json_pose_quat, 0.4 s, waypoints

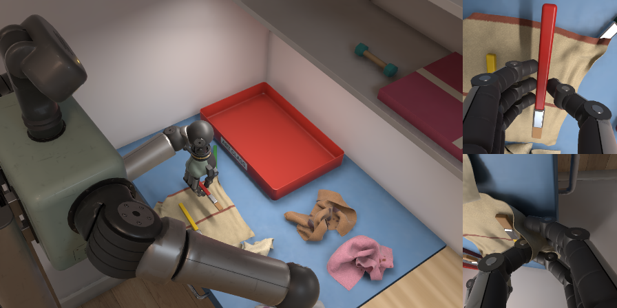R 330 5 32, 24 53 -81, -97 14 -20, 0, tips 0 -4 142, 23 -8 143, 0 9 150, -23 -7 143. L 478 157 62, -1 1 -100, 100 -3 -1, 9, tips 0 16 145, 23 -10 146, 0 -11 146, -23 -10 147. Base. Camera -92 -763 1349, 41 55 -73, 81 -59 1
{"right": {"position": [0.330, 0.005, 0.032], "rotation": [0.284, -0.646, 0.699, 0.120], "gripper": 0.000, "thumb": [0.000, -0.004, 0.142], "index": [0.023, -0.008, 0.143], "middle": [0.000, 0.009, 0.150], "ring": [-0.023, -0.007, 0.143]}, "left": {"position": [0.478, 0.157, 0.062], "rotation": [0.007, -0.718, -0.696, -0.002], "gripper": 0.009, "thumb": [0.000, 0.016, 0.145], "index": [0.023, -0.010, 0.146], "middle": [0.000, -0.011, 0.146], "ring": [-0.023, -0.010, 0.147]}, "base": [0.000, 0.000, 0.000]}

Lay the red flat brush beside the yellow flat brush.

{"right": {"position": [0.331, 0.005, 0.032], "thumb": [0.000, 0.007, 0.137], "middle": [0.000, -0.008, 0.143]}, "left": {"position": [0.436, 0.115, 0.056], "rotation": [0.007, -0.738, -0.675, 0.001], "gripper": 0.000, "thumb": [0.000, 0.007, 0.141], "index": [0.023, -0.006, 0.145], "middle": [0.000, -0.007, 0.145], "ring": [-0.023, -0.006, 0.145]}}
